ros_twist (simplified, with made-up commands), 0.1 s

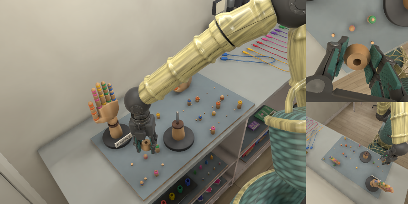R 548 92 141, 0 1 -100, -69 -73 -1, 41. Camera 26 308 892, 64 -33 -69, -54 -83 -11

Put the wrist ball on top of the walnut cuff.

twist: {linear: {x: 0.035, y: -0.170, z: 0.130}, angular: {x: 0.00, y: -0.04, z: -0.72}}
gripper: {position: 0.032}
